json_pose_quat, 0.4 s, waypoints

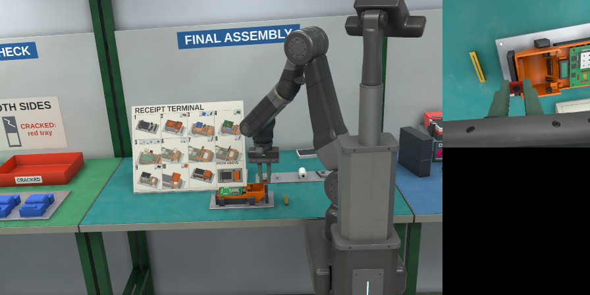R 334 254 88, 0 0 -100, 9 100 -1, 18. Base. Camera -1277 261 840, 93 8 -36, 6 -100 -7
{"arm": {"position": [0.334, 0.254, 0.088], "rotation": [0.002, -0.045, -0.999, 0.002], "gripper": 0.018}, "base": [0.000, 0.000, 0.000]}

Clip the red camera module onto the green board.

{"arm": {"position": [0.348, 0.347, 0.086], "rotation": [0.001, -0.009, -1.000, -0.001], "gripper": 0.000}}
